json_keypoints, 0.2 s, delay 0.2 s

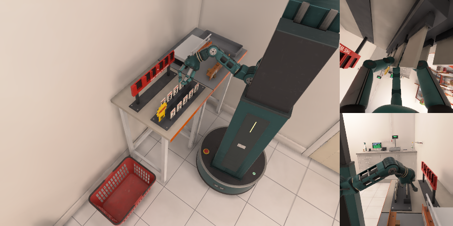R -85 452 106, -74 12 -67, -16 -99 0, 8, tips 0 -14 153, 11 6 153, -8 5 153. Base. Camera -964 119 1086, 53 25 -81, 46 -89 3
{"arm": {"points": [3.0, 438.1, 186.2, -83.2, 466.1, 106.4, -87.7, 438.5, 106.4], "thumb": [0.0, -14.4, 152.8], "index": [11.2, 6.5, 152.7], "middle": [-8.2, 4.8, 153.2]}, "base": [0.0, 0.0, 0.000]}

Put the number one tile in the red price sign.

{"arm": {"points": [-2.3, 446.1, 238.8, -88.8, 472.5, 159.0, -92.7, 448.5, 159.1], "thumb": [0.0, 6.2, 141.6], "index": [-9.3, -5.4, 139.0], "middle": [12.0, -7.5, 137.7]}, "base": [0.1, 0.0, 0.000]}
